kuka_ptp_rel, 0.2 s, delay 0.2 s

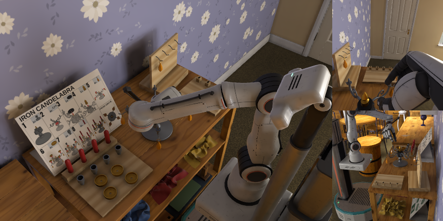R joints -37 -2 116 -94 121 118, 489 30 251, 45 -37 -81, -29 -92 26, 21, tips 21 37 177, 22 96 178, 9 62 105, -14 57 94, -30 55 85. Torso joints 381. Base. Camera -103 727 1154, 44 -53 -72, -76 -65 1

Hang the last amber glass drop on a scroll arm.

PTP_REL {A1 7.03, A2 -0.54, A3 1.22, A4 0.19, A5 -10.85, A6 3.94}
GRIP(20.6)
